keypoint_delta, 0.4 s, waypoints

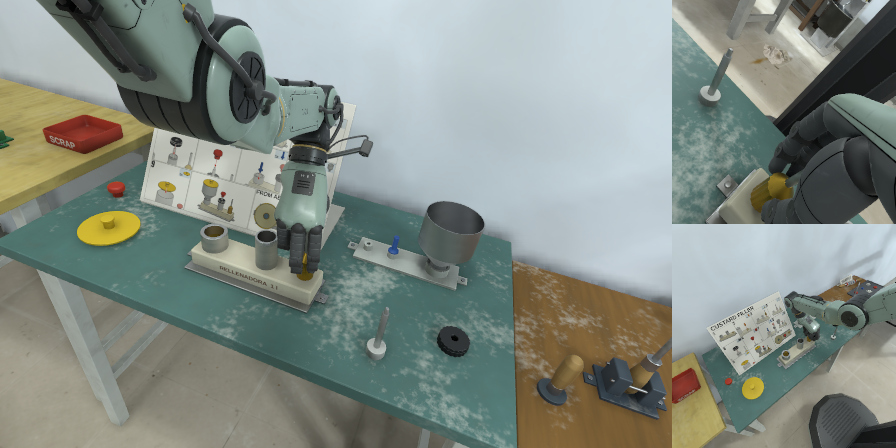R -1 452 521, 0 100 0, -9 0 -100, 26, tips 19 31 149, 31 76 150, 7 77 149, -14 52 67. Camera 545, 7 58 81, 99 -11 0

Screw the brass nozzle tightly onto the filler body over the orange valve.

R501492500478499510516500490t500494499i499509499m500508500r500498504
